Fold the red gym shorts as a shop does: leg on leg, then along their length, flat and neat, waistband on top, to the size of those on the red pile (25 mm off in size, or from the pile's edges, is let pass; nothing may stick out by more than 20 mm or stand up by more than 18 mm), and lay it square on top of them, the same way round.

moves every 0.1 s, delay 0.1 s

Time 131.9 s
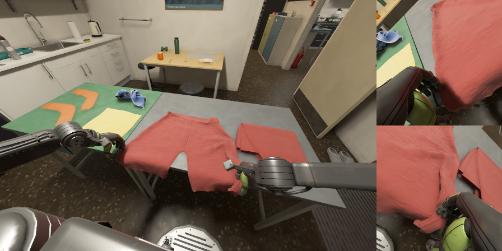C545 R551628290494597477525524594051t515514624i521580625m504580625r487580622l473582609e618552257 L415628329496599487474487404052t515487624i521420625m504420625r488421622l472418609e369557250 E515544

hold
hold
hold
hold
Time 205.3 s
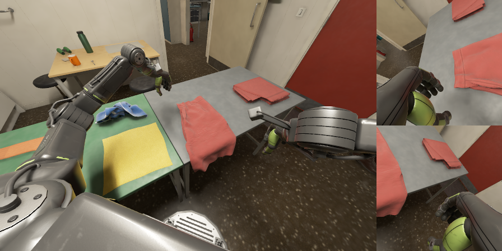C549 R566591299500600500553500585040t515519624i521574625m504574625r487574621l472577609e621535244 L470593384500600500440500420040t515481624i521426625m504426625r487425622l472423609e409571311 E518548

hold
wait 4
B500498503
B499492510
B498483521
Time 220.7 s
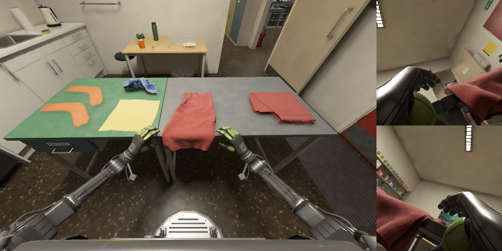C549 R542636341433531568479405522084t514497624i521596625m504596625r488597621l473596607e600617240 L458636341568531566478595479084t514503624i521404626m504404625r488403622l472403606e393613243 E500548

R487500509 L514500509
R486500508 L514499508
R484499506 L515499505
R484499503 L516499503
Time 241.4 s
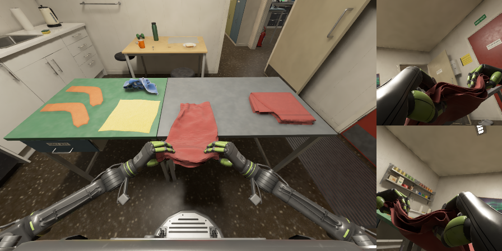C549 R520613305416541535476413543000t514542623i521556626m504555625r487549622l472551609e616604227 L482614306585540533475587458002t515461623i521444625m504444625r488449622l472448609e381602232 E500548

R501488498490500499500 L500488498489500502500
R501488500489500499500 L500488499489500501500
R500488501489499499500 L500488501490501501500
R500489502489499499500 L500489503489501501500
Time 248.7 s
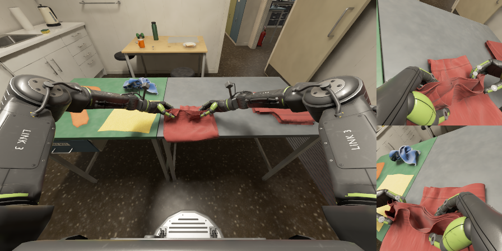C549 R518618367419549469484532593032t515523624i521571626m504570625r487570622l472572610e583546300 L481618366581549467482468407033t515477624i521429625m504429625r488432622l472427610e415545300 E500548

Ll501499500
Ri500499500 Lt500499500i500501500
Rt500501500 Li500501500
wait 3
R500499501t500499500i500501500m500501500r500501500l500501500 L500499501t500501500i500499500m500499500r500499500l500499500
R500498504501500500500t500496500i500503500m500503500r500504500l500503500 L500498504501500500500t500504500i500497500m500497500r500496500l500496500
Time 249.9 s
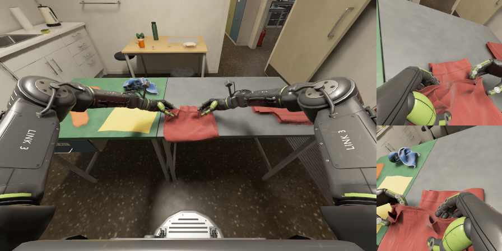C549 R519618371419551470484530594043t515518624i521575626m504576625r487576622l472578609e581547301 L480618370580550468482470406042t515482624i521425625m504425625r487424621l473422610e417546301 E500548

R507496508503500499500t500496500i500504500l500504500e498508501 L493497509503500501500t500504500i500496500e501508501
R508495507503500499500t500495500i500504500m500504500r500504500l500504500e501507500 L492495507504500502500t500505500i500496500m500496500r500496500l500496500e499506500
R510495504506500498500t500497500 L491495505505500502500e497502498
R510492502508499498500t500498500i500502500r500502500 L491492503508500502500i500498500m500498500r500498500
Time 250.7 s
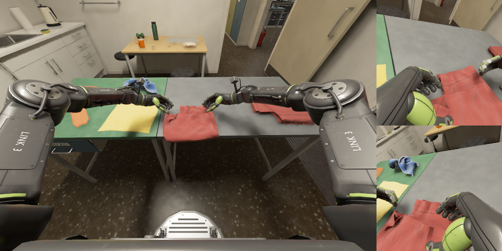C549 R526614376422559477483516597056t515511624i521583626m504582625r487583622l472585609e585547299 L473614375577559475481484403057t515489624i521417625m504417625r487417621l472415610e412547299 E500548

R510490499505499499500 L491491499505501502500
R509490499505499499500t500499500m501501500 L491490499505501501500t500501500m500499500
R509490499505500499500 L491490499505501501500
R509490498505500499500i500501500m500501500r500501500l500501500 L491490499505500501500i500499500r500499500l500499500
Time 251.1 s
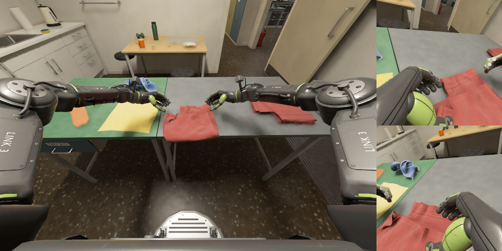C549 R531610377424562481482508598058t515510624i521583626m504583625r487584622l472586609e589545297 L469610376575562479480492402058t515490624i521417625m504417625r487416621l472414610e408545297 E500548

R510490498505499499500 L491490499505500501500
R509491499504499499500 L492491498504501501500
R506493499503500499500 L493493499503501501500
R504495499 L496495499
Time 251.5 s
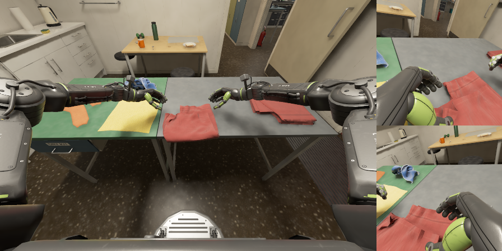C549 R535607377425565485482501598059t515510624i521584626m504584625r487585622l472587609e593543294 L465607376574565483479499402059t515490624i521416625m504416625r487415621l472413610e404543295 E500548

R502496499501500500500 L498497499501500500500
hold
hold
hold
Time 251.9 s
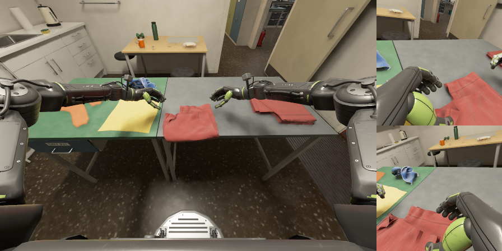C549 R536605377426566487482499598059t515510624i521584626m504584625r487585622l472587609e594543294 L464606376574566484479500402059t515490624i521416625m504416625r487415621l472413610e403543294 E500548

Lt505498501i500496500m500499501
Lt529484499i501484498m500490501r500496501
Lt550459487i503460488m500464498r499482500l498496498
Lt550438469i504455480m500449491r497461492l493480490
Lt521429456i504463477m500451482r496454483l490471483
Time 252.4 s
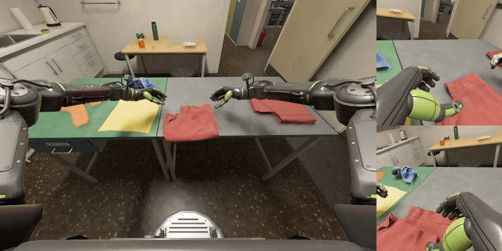C549 R536605377426565487482500598059t515510624i521584626m504584625r487585622l472587609e594543294 L464606376574565484479500402061t555466620i523387620m504393626r487404622l471411609e403543294 E500548

Lt490442461i503480484m501471483r497465482l491473481
Lt484466476i502489489m501487490
Lt487486491i501495495m500491492r499490491
Li500497497m500494494r499493493l499496495
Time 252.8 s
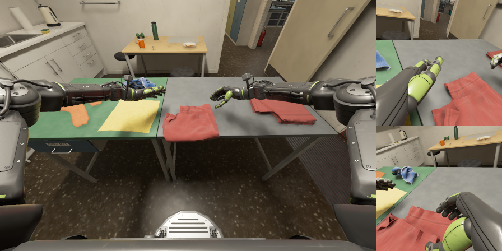C549 R536605377426565487482500598059t515510624i521584626m504584625r487585622l472587609e594543294 L464606376574565484479500402028t560398575i527358598m505353608r483361604l461381589e403543294 E500548

Rt505502501i500504500m500501500 Lt496499500m500495495
Rt531518499i501519497m500512502r500504500 Lt498499500
Rt551542486i503537489m500536499r499515500l498507498 Lm500499499
Rt549563468i504545479m500550491r498536494l493520491
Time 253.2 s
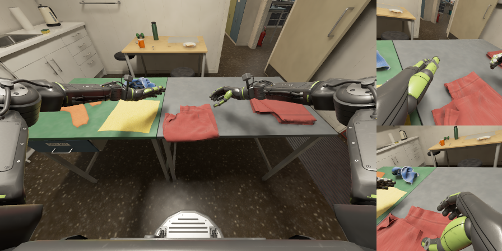C549 R536605377426565487482500598060t534518625i522596624m504591627r487587622l472587609e594543294 L464606376574565484479500402030t556396574i527356596m504346602r482355598l460378585e403543294 E500548

Rt519571455i504534480m501548482r496552479l490528483
Rt490557461i502519486m501528484r496541478l491525481 Lt501500500
Rt487531477i501509492m501513489l495515487
Rt488513492i501507493m500509491r499508492l498507493
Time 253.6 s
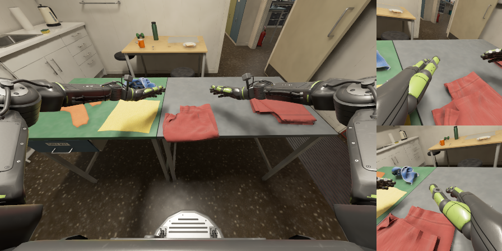C549 R536605377426565487482500598034t569591583i526636604m504644612r483637605l463614594e594543294 L464606376574565484479500402030t556396574i527356596m504347602r482355597l460378585e403543294 E500548

Rt494504498m500507492l499504496
R499501497501499499500t495502500m500505495 L500499497501501501500t498499500
R498503496503497498500 L498500495502503503500
R495505494506495497500 L496501493504506505500e498502499
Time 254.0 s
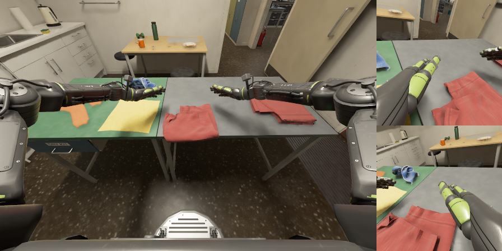C549 R536606376426566486481499598029t556604574i527643597m505653602r482645597l460623586e594543294 L464606376573567484478501403030t556396574i527356596m504347602r482355597l460377585e403543294 E500548

R493508492509493496500 L495503490506509507500t501500500e495505498
R492510490511492495500 L495504488508511508500
R493511490511491495500 L495504488508511508500
R493510490511491495500 L495504488507511508500t499500500e495503496
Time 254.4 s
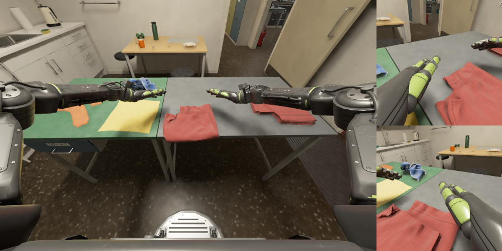C549 R533611373433573488469487594029t555604574i527643597m505653602r482645597l460623586e596546293 L461608372563576481464507407030t557397574i527356596m504347602r482355597l460377585e401544293 E500548

R492510491511492495500 L495503488507511508500e494503495
R492510491511492494500 L495503489508510508500e495502497
R493509491511491494500 L495503489508510508500e496501498
R493508491511491495500 L496504489507511509500t498499500e497500497
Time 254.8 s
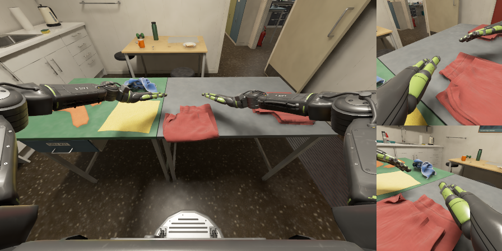C549 R530616370441580493455475586029t555604574i527643597m505653602r482645597l460623586e597550293 L458611367550585482448512416030t556397574i527356596m504347602r482355597l460377585e398544291 E500548

R494509492510492495500 L496504490507511509500t500500501
R494509492510492495500 L497503490508511508500t501500500
R494508492511491495500 L496503491508510508500t501500500e497501498
R495508493511491495500 L497503491507510508500e498500498
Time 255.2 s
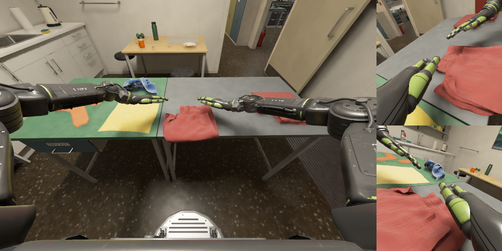C549 R527621367448585499442466574029t555604574i527643597m505653602r482645597l460623586e598554292 L456613363535592485433513427030t557396574i527356596m504347602r482355597l460377585e396543290 E500548

R495507493511492495500 L498503491507511508500t499500500e500499500
R496506494511492495500 L498503492507511509500
R497507494510491495500 L498504493508511509500
R497506495510491495500 L500503494508511508500
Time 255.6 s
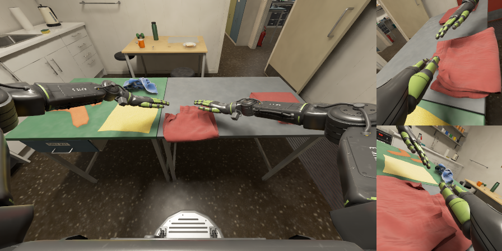C549 R525624365455589507430460559029t555604574i527643597m505653602r482645597l460623586e599557292 L454615360520597491420511441030t555396574i527356596m504347602r482355597l460377585e395542289 E500548

R497506496511492494500 L500502495507510508500e500501500
R498506497510493495500 L500503496507509508500e501503502
R499508497509493496500 L500506497506509507500
R499514498506495497500 L501509498504507505500
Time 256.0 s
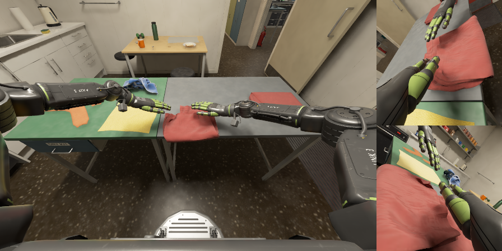C549 R525627364461591516420458544029t555604574i527643597m505653602r482645597l460623586e599560291 L453617359508600500411507455030t556396574i527356596m504347602r482355597l460377585e395542288 E500548

R500519499503498499500 L501515498
R500520499 L500516499
R500512499 L500512500
R500505498 L500505499
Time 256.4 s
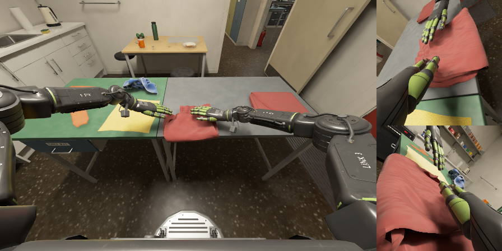C549 R524635364462591518418458539029t555604574i527643597m505653602r482645597l460623586e597566291 L453624359505600502409505459030t556396574i527356596m504347602r482355597l460377585e396544290 E500548

R500501499 L500501498501500500500
hold
hold
hold
R500500499
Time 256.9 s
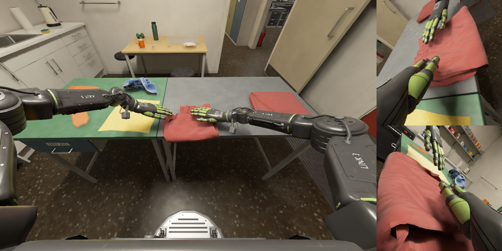C549 R524636364462591518418458539029t555604574i527643597m505653602r482645597l460623586e597568292 L453625359505600502409505459030t556396574i527356596m504347602r482355597l460377585e396545290 E500548

R500503499 L501499499
R500505499
R501505499
R501505499
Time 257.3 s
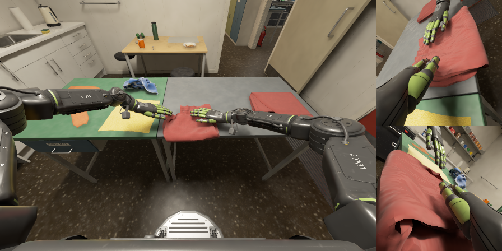C549 R524638364462591518418458539029t555604574i527643597m505653602r482645597l460623586e596569292 L453625359505600502409505459030t556396574i527356596m504347602r482355597l460377585e396545290 E500548

R501506499
R500506499
R500505499
R501505499
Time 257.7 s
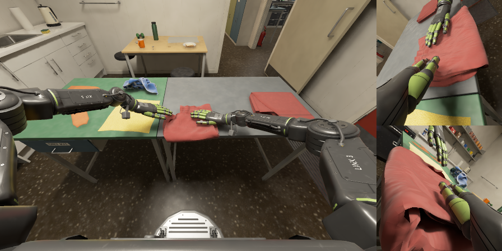C549 R525641364462591518418458539029t555604574i527643597m505653602r482645597l460623586e596571291 L453625359505600502409505459030t556396574i527356596m504347602r482355597l460377585e396545290 E500548

R501506499
R500506499
R500505498
R501505498
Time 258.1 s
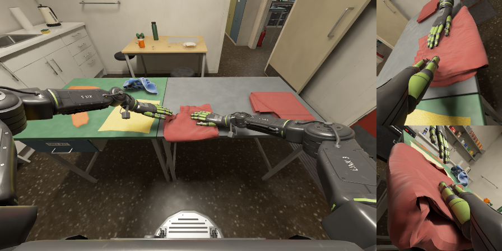C549 R525644364462591518418458539029t555604574i527643597m505653602r482645597l460623586e595573291 L453625359505600502409505459030t556396574i527356596m504347602r482355597l460377585e396545290 E500548

R501506499
R500507499
R501506498
R501506498r500499501
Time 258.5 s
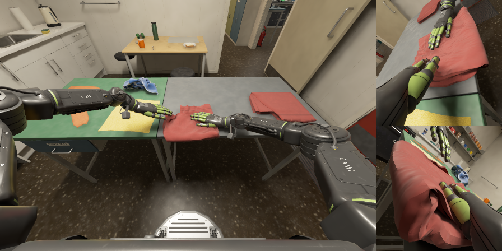C549 R525646364461590518419457539031t555604574i527644595m504655600r482646597l460623586e594575291 L453625359505600502409505459030t556396574i527356596m504347602r482355597l460377585e396545290 E500548

R501507499m500498502
R501508499i500498502m500497503
R501509498i500498503r500498502
Rt500499502m500497504
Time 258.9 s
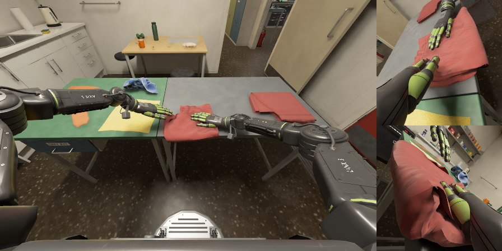C549 R525647364460590519419456539030t555604573i527645595m504655600r482646596l460623586e594577292 L453625359505600502409505459030t556396574i527356596m504347602r482355597l460377585e397546291 E500548

Ri500497504l500500499
Rr500498502
Rm500496505
Rt500499502i500497504r500498502
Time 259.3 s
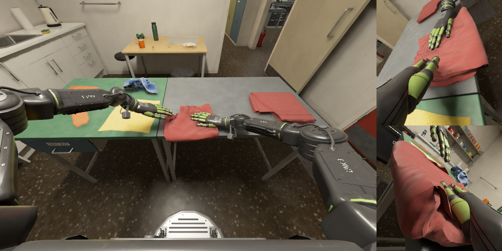C549 R525647364460590519419456539030t556604574i527644596m504655601r482645597l460623585e594577292 L453625359505600502409505459030t556396574i527356596m504347602r482355597l460377585e397546291 E500548

R502509498i500496504
R502510498m500496505
Rt500499502i500497503r500498503 L500500500
Rt501499502i500496504m500495505 L500501500
L500501499
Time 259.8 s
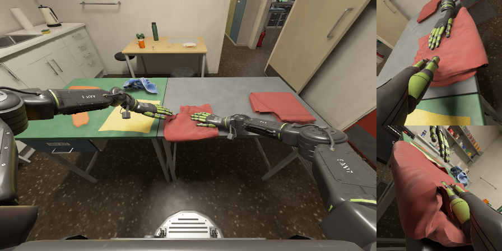C549 R525647364459589519419455539030t556604574i527644596m504654601r482645597l460623585e594577292 L453625360505600502409505459030t556396574i527356596m504347602r482355597l460377585e397546291 E500548

Rt500499502m500495504
L499500499
hold
L500500500
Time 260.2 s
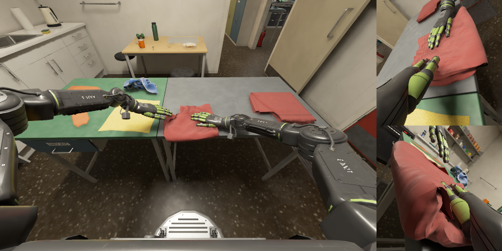C549 R525647364459589519419455539030t556604574i527644596m504653601r482645598l460623585e594577292 L453626359505600502409505459030t556396574i527356596m504347602r482355597l460377585e397546291 E500548

Rt501498502 L500501500
Rr501498502
Rt500499502m500496505 L500500499
L500500499
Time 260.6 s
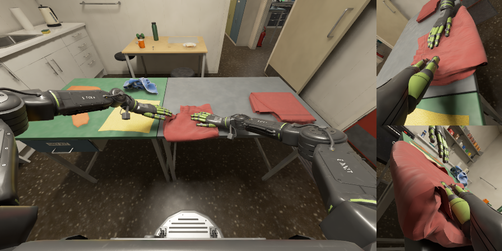C549 R525647365459589519419455539030t556604574i527644596m505653601r483645598l460623585e594577292 L453626359505600502409505459030t556396574i527356596m504347602r482355597l460377585e397546291 E500548

Ri499496504 L500500499
Rm499495505 L500501500
L500501500
Rt500499502i500496505 L500500500
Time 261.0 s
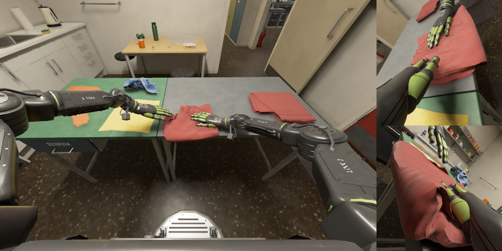C549 R525647365459589519420455539030t556604574i527643596m504653601r482645598l460623585e594577292 L453627359505600502409505459030t556396574i527356596m504347602r482355597l460377585e396547291 E500548

Rm499496506r500498501 L500500499
Rt501499501
Rt500499502 L500501500
Rt501498501m500497503
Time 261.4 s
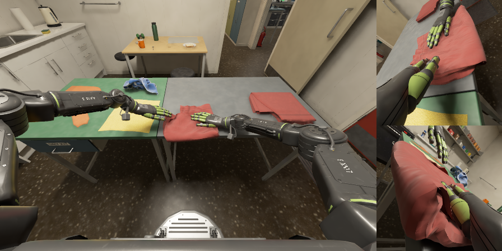C549 R525647365459589519420455539030t556604574i527644597m504654602r482644597l460623585e594577292 L452627359505600502409505459030t556396574i527356596m504347602r482355597l460377585e396547291 E500548

Rr501498503 L500500500
Rt500499501m500498502
Rm499497503 L500499499
Rm499497502r500499501
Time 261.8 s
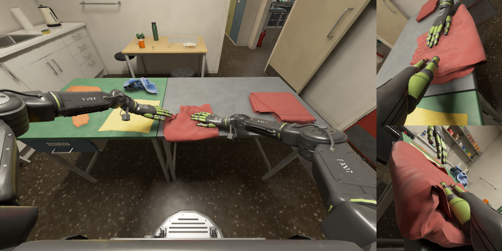C549 R525647365459589519420455539030t555604574i527643597m505653602r483644598l460623585e594577292 L452627359505600502409505459030t556396574i527356596m504347602r482355597l460377585e396547291 E500548

Rt501499502m499497502r500500501
Rm499497501
Ri499497504
Rm499499499r500499501 L501501500
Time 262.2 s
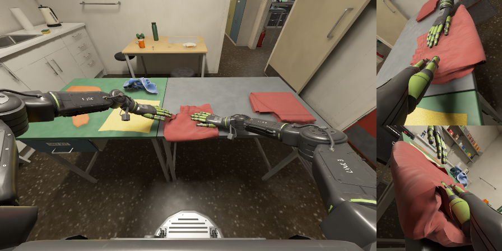C549 R525647364459589519420455539030t556604575i527643597m504654602r483645598l460623585e594577292 L452627359505600502409505459030t556396574i527356596m504347602r482355597l460377585e396547291 E500548

Rm499497502 L501503500
Ri500497503m500495504 L501505500
Ri500498502m500495505 L502506500
Ri500497503m500495506 L502507500
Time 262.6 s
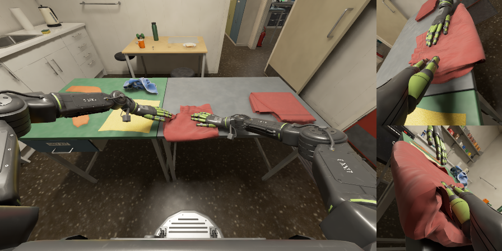C549 R525647364459589519420455539030t556604574i527644596m504653600r482645597l460623585e594577292 L453629359505600502409505459030t556396574i527356596m504347602r482355597l460377585e396548291 E500548

Ri500496504m500495506r500498501 L502507500
Ri500495504m500494507 L502507500
Rm500495506 L502507500
Rt500499501i500496504 L502507500
